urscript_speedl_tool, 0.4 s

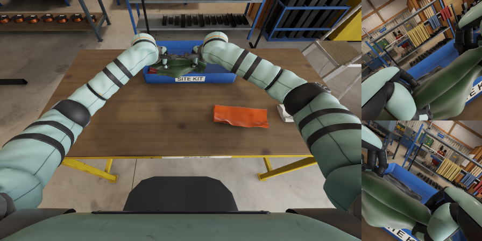R 48 403 540, -28 95 16, 1 -16 99, 0, tips 14 32 90, 15 48 91, 5 38 53. L -56 403 537, 27 95 18, 2 18 -98, 3, tips 12 -27 92, 15 -48 91, 6 -38 50. Base. Head 0 55. Camera 559, 0 86 52, 100 0 0

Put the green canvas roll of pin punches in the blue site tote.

speedl(in_tool([0.001, 0.000, 0.000, 0.00, 0.00, 0.00]), a=5) # right
rq_move(255) # right
set_thumb([0.000, 0.000, 0.000]) # right
set_index([0.000, 0.000, 0.000]) # right
set_middle([0.000, 0.000, 0.000]) # right
speedl(in_tool([0.000, 0.000, 0.000, 0.00, 0.00, 0.00]), a=5) # left
rq_move(253) # left
set_thumb([0.000, 0.000, 0.000]) # left
set_index([0.000, 0.000, 0.000]) # left
set_middle([0.000, 0.000, 0.000]) # left
set_base([0.004, -0.012, 0.001])
set_head([0.00, 0.00])
